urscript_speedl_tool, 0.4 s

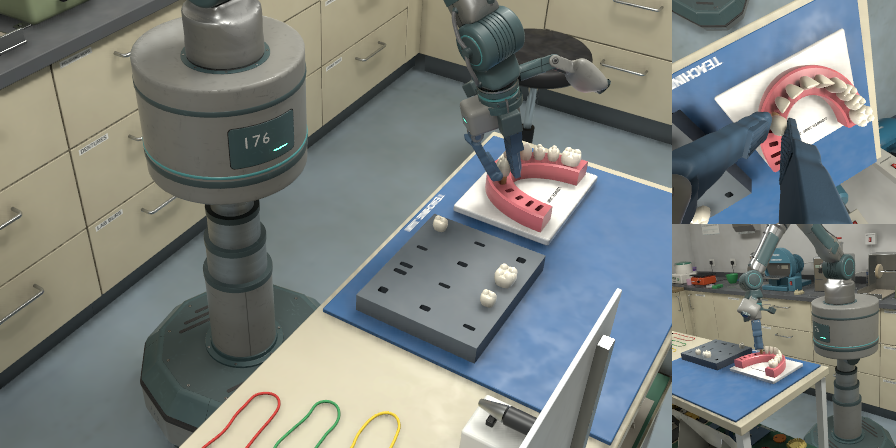R 287 799 1183, 25 97 7, 94 -26 21, 17. Base. Camera 1767, 0 61 79, 100 0 0

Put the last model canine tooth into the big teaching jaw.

speedl(in_tool([-0.001, -0.009, 0.036, 0.00, 0.00, 0.00]), a=5)
rq_move(232)
set_base([0.000, 0.000, 0.000])
